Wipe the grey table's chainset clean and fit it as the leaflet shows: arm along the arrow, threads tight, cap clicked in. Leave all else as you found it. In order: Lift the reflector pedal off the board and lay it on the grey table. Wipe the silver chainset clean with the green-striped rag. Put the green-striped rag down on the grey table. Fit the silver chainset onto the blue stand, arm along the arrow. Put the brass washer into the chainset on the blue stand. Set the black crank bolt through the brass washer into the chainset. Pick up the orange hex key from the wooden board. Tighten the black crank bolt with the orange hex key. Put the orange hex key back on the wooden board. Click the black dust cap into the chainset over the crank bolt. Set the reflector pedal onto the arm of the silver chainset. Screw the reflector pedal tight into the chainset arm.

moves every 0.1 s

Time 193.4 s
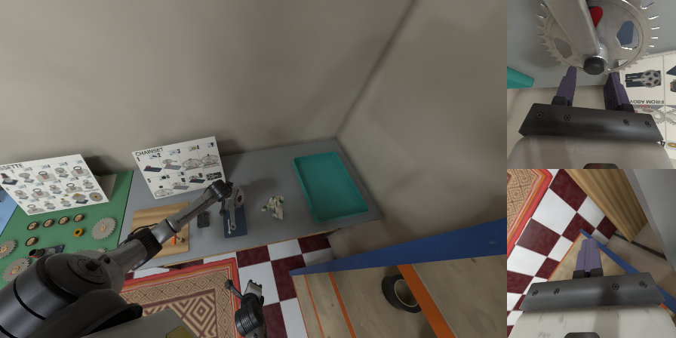C557 R503723249504588547540456580000e538661158 L474707350514591540405500532045e411654275 E535557

L494480494499498500530
L486486487499495501500
L477500479499491500500
L468514472499487500500
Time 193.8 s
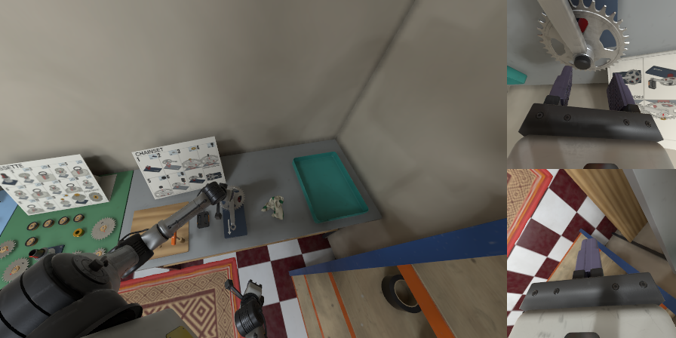C557 R503723249504588547540456580000e539662158 L467703344510591540402501522061e405654270 E535557

L462522469500486500500e480500464
L461524469500486500500e481499463
L461524469500485500500e485499462
L462524469500485500500
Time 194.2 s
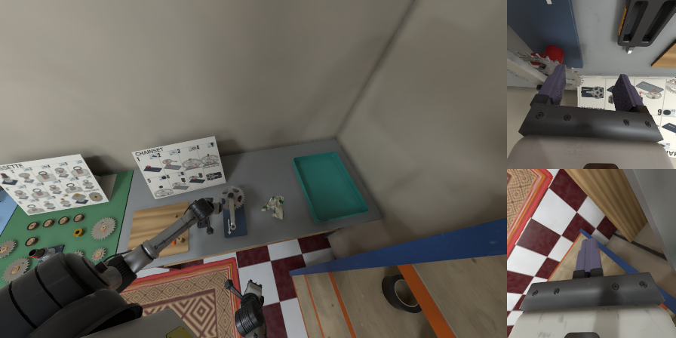C557 R502723249504588547540456580000e539661158 L450714330501591541400501500075e398654253 E535557

L462524469501485500500
L462524469501485500500
L471518476501489501500
L486508489501495501500
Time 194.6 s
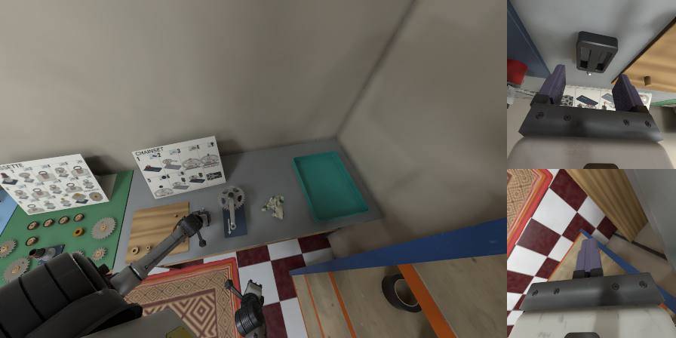C557 R502723249504588547540456580000e539661158 L436722318492591541402500481075e395652237 E535557

hold
hold
hold
L500518502499500500500
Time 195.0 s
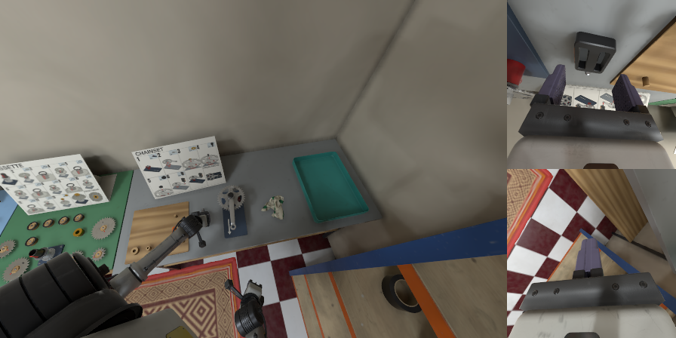C557 R502723249504588547540456580000e539661158 L436723318492591542402500481075e395652236 E535557

L500534504498500500500
L501530504
L501517502
L500508501
